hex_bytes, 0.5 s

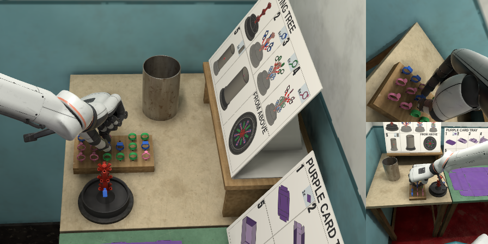R -126 1099 1062, 34 94 10, -5 -9 99, 0, tips 22 53 176, 23 80 178, 9 62 102, -14 57 91, -30 56 82. Base. Camera 1157, 4 69 72, 100 -6 0

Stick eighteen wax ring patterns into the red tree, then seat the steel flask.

774828687800800800FF18008008007FF7F37F98028097A67FC80B7AC7FC8167BC800800800
